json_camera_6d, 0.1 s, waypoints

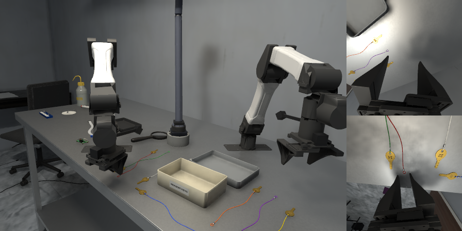R -179 175 766, -4 94 32, 88 19 -44, 26. L 360 132 697, -1 96 26, 100 0 4, 75. Camera 407, 3 -96 -27
{"right": {"position": [-0.179, 0.175, 0.766], "rotation": [0.477, -0.266, 0.838, 0.878, 0.191, -0.439], "gripper": 0.026}, "left": {"position": [0.360, 0.132, 0.697], "rotation": [-0.040, -0.265, 0.963, 0.999, -0.003, 0.041], "gripper": 0.075}}

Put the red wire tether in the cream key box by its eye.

{"right": {"position": [-0.180, 0.188, 0.770], "rotation": [0.477, -0.273, 0.836, 0.878, 0.196, -0.437], "gripper": 0.026}, "left": {"position": [0.360, 0.132, 0.697], "rotation": [-0.040, -0.265, 0.963, 0.999, -0.003, 0.041], "gripper": 0.075}}
